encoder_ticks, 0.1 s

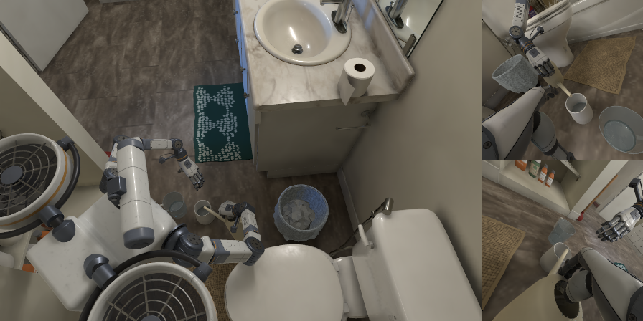R joints 39 33 -83 72 100 -46 -88, 322 -64 224, -2 3 -100, -25 97 3, 0, tips 16 40 121, 21 51 124, 5 52 124, -13 48 121, -27 51 109. L joints 45 52 -82 72 -64 60 91, 333 210 282, -21 1 -98, 4 100 0, 96, tips 14 27 114, 21 -121 114, 4 -122 115, -13 -122 112, -28 -118 91. Torso joints 148. Camera 33 -455 1645, 36 33 -87, 64 -77 -3
2490,2421,1100,2867,3189,1529,1052,0,16,40,121,21,51,124,5,52,124,-13,48,121,-27,51,109,2563,2635,1112,2870,1323,2728,3083,96,14,27,114,21,-121,114,4,-122,115,-13,-122,112,-28,-118,91,148

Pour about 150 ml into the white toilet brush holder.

2477,2419,1116,2848,3215,1522,1009,0,19,67,108,19,26,109,5,42,118,-12,48,121,-27,52,109,2563,2635,1112,2870,1323,2728,3083,96,15,27,114,22,-121,114,4,-122,115,-13,-122,112,-28,-118,92,148
